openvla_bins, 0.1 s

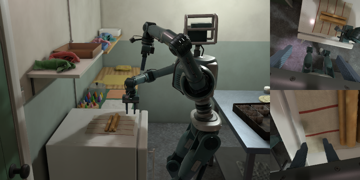R -29 150 1790, -1 95 31, -100 -2 3, 39. L 45 -136 1476, -17 93 33, 7 -32 95, 110. Base. Camera 773, 0 -95 -32

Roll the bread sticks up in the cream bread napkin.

128 129 128 128 128 128 90 128 128 128 128 128 128 255 128 128 128
